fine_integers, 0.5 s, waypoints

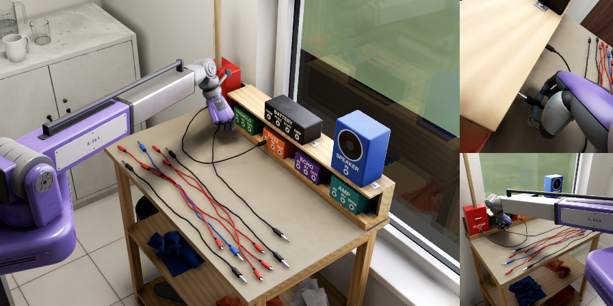R 691 447 879, 8 29 -95, 29 -92 -26, 0, tips 16 35 106, 19 56 103, 7 33 70, -8 28 65, -17 31 57. Base. Camera 227 -1182 2053, 22 76 -61, 96 -28 0
69093,44679,87871,-28256,-4008,-1766,0,1631,3521,10629,1936,5579,10257,659,3262,7010,-752,2841,6474,-1659,3070,5703,0,0,0

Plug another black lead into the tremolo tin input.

71129,45328,88288,-28345,-3242,-2181,0,2040,6018,8431,2481,3459,8416,649,3254,7072,-815,2877,6394,-1590,3079,5779,-21,-8,2
